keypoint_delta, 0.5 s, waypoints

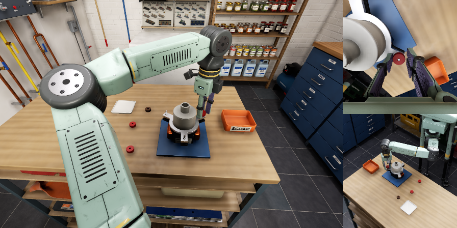R 116 368 450, 0 100 0, 59 0 81, 32. Base. Camera 475, 0 65 76, 100 0 0

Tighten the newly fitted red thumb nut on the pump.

R501500499514501510485501491 B500500500
